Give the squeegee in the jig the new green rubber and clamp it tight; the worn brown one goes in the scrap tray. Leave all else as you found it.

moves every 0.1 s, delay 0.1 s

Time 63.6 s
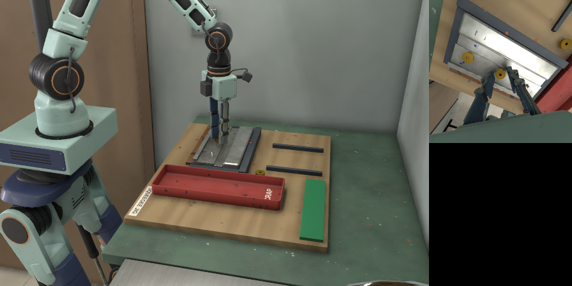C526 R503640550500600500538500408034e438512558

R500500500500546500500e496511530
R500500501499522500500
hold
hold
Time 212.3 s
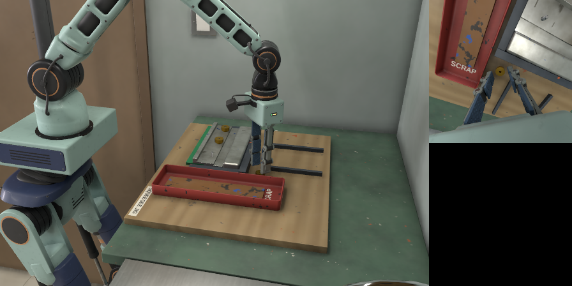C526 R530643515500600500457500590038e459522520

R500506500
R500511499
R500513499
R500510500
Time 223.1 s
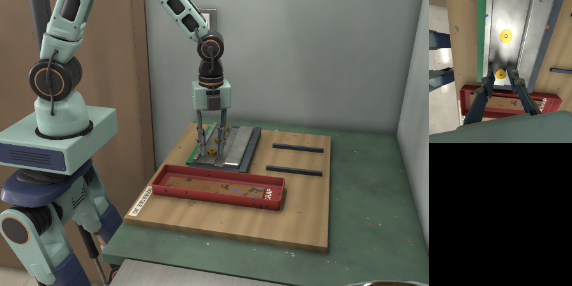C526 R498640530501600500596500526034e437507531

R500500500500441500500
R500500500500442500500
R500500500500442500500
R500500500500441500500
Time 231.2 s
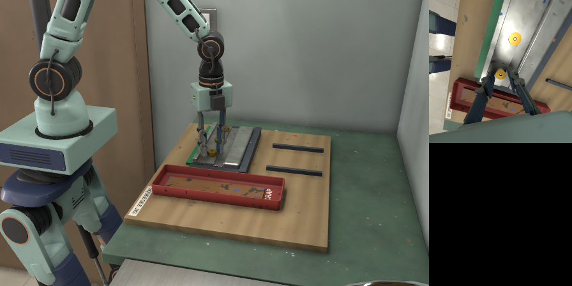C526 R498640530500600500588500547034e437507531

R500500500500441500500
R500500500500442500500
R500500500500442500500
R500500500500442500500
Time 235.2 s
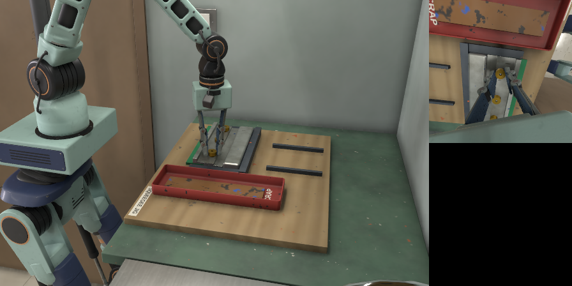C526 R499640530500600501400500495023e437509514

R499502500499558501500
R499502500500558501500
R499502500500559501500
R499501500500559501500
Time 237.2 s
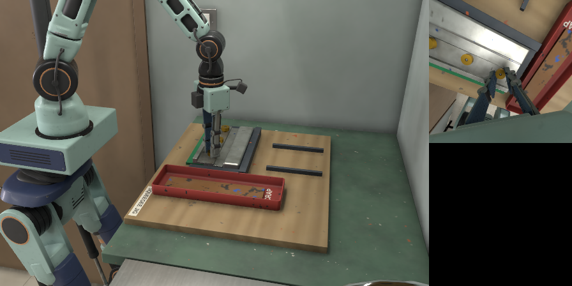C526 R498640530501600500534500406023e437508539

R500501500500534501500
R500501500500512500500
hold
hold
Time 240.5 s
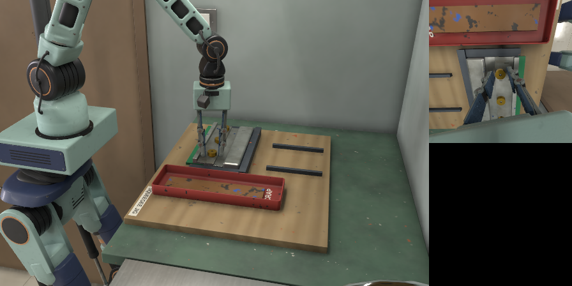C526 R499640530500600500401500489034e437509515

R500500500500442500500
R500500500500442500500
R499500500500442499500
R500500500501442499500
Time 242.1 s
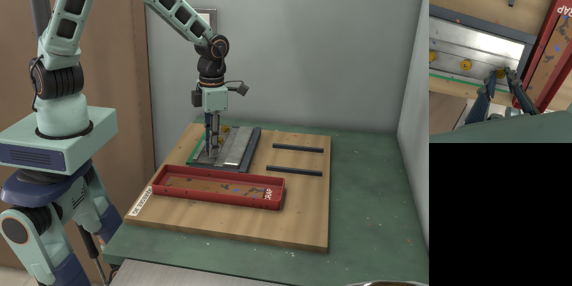C526 R499640530500600500527500404025e438516498

R500500500500513500500
R500501500500536500500
R500501500500552501500
R500501500500557501500
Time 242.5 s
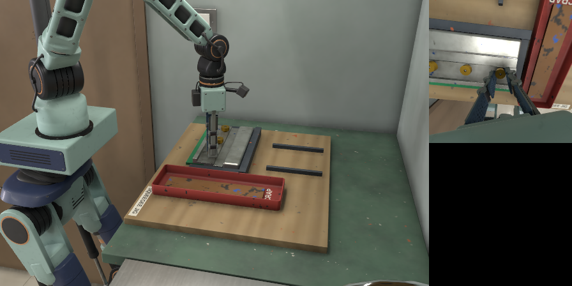C526 R499640530500600500503500400025e438514500

R500501500500558500500
R500502500500558500500
R500502500500558501500
R500502500500558501500
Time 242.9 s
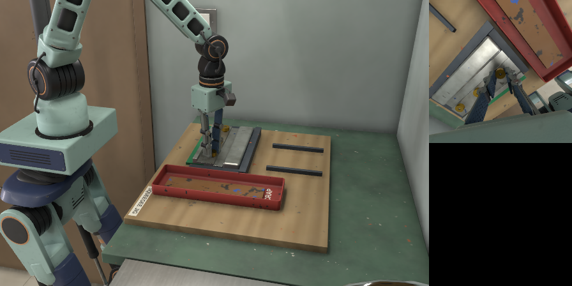C526 R499640530500600500426500433025e437511509

R500502500500558501500
R500502500499557501500
R500502500499558501500
R500502500500558501500
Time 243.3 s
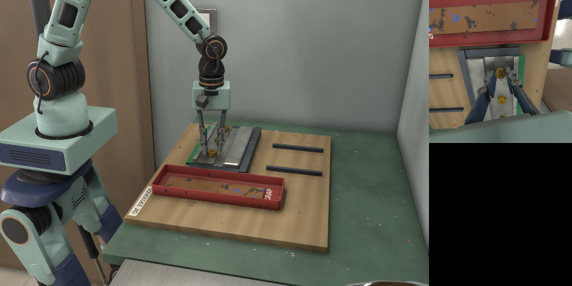C526 R499640530500600500401500513025e437509517

R500502500500558501500
R500502500500557501500
R500502500501558501500
R500502500501558501500
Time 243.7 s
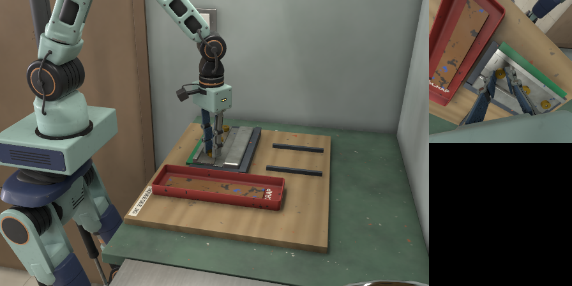C526 R499640530501600500447501585025e437508523

R500502500500558501500
R500502500500557501500
R499502500500557501500
R499502500500557500500
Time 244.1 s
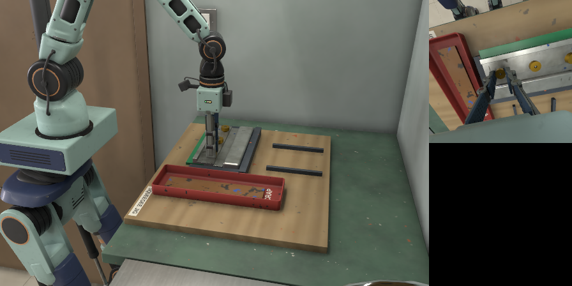C526 R499640530500600500531500595025e437508528

R499502500500558500500
R499502500500558501500
R499502500501558501500
R499502500500557500500
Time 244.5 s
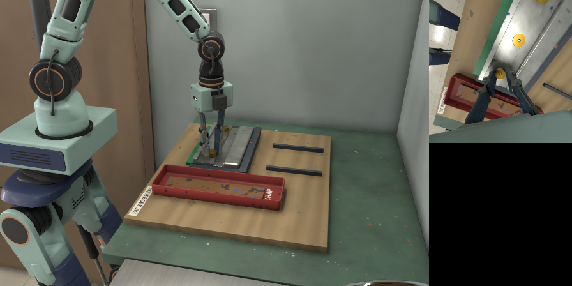C526 R499640530500600500593500538025e437507532

R499502500500545500500
R500502500500522500500
hold
hold
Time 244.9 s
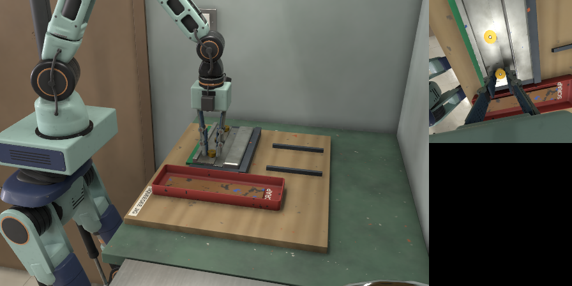C526 R498640530500600500597500476025e437507535

R500502500500521501500
R500502501500543501500
R500501501500551500500e501500506
R499501500500552500500
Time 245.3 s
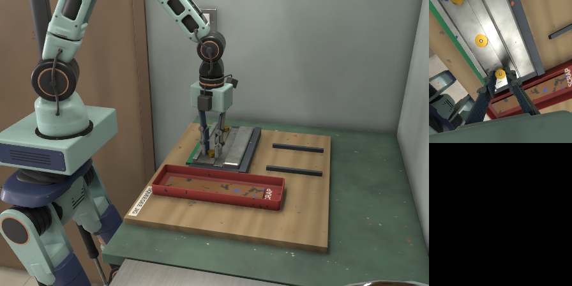C526 R498640530500600500585500447024e438508537

R499501500500553500500
R499501500500550501500
R500501500500532501500
R500501500500513500500
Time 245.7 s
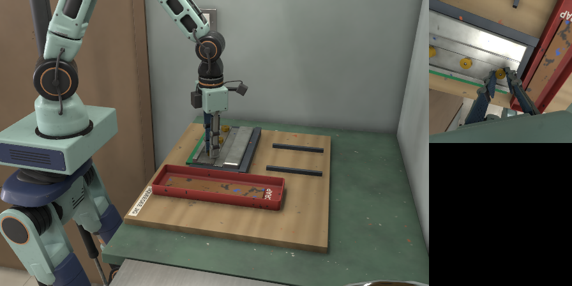C526 R498641530500600500525500403025e438508540

hold
hold
R500501500500500501510
R500501500500500501509
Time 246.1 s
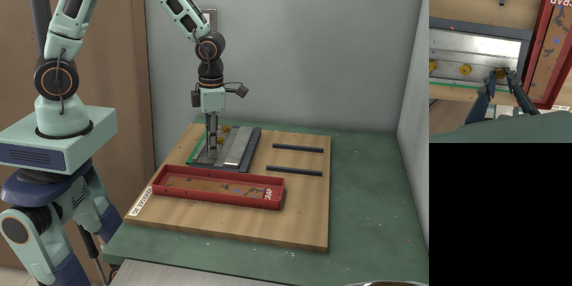C526 R498641530501600500515500401025e438508541

hold
hold
hold
R500500500
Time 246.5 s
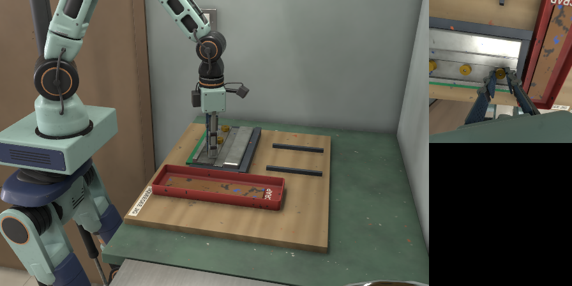C526 R498641530500600500514500401027e438508541

R500498500500499500500
R500491500500491500500
R500483500500480500500
R497473501500469499500
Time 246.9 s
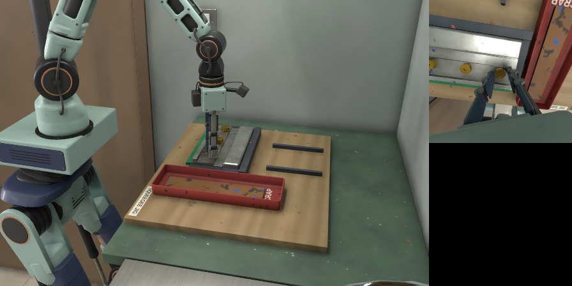C526 R498639530500600500520500402034e437507541

R495470501500465499500
R496480501500476500500
Re496500503
hold
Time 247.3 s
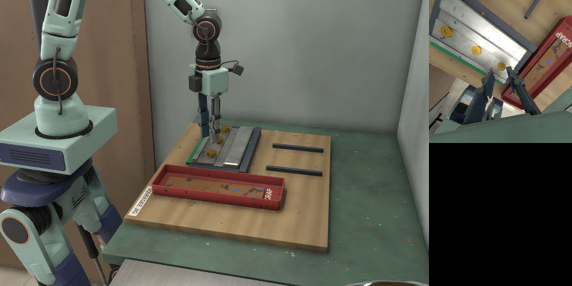C526 R497629530501600500558499419034e428504537

R496494502500491500536
R486481504500473500500
R477473505500460500500
R474471506500456500500
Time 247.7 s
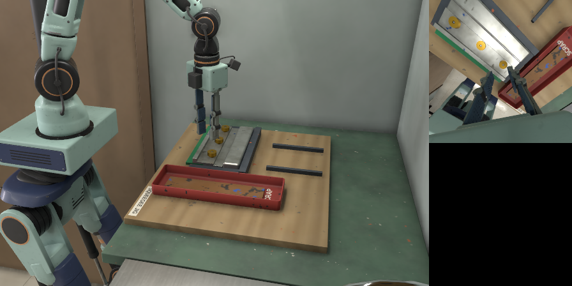C526 R494625531500600500573500432044e424503537

R477475505500461500500
R483482504500471501500
R490490502500483501500
R496496501500492501500
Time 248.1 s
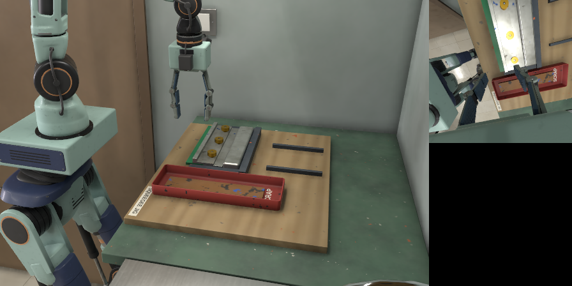C526 R485614533501600500598499482070e409500533

hold
hold
hold
hold
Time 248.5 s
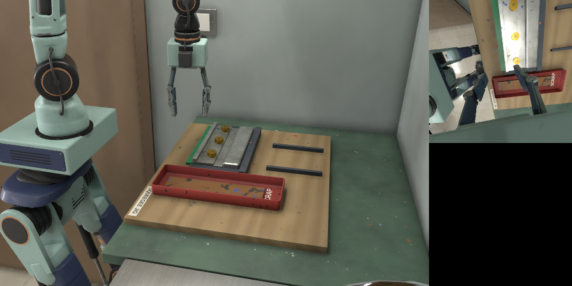C526 R484613534500600500599500489070e407500532

hold
hold
hold
hold
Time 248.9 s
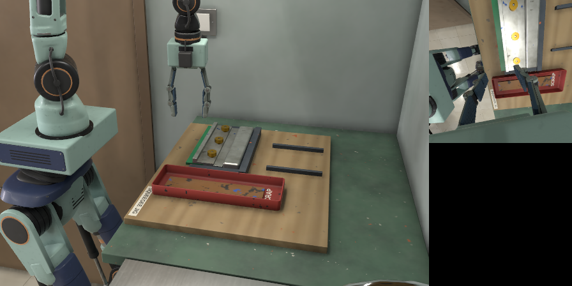C526 R484613534500600500599500488070e408500532

hold
hold
hold
hold
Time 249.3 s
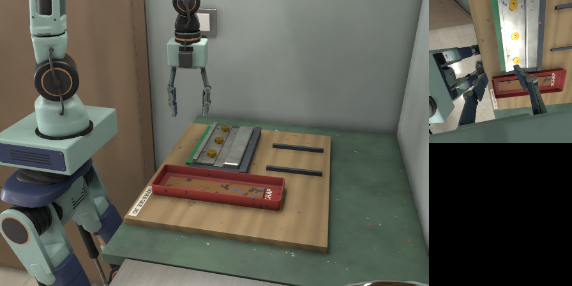C526 R484613534500600500599500488070e408500532

done
